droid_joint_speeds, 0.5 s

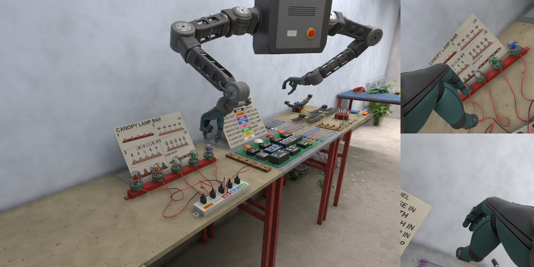R joints -35 82 -37 134 -71 -55 122, 318 -272 326, 57 10 -82, 80 15 58, 42, tips 15 18 124, 24 75 126, 6 75 125, -10 40 66. L joints -51 73 -93 98 113 97 -7, -234 494 263, -4 15 -99, -90 -44 -3, 28, tips 15 -17 124, 15 -76 125, 6 -44 75, -10 -40 66. Torso joints 671. Base. Camera -1075 802 588, 90 -28 -32, -31 -95 -2

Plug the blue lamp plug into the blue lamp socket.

done
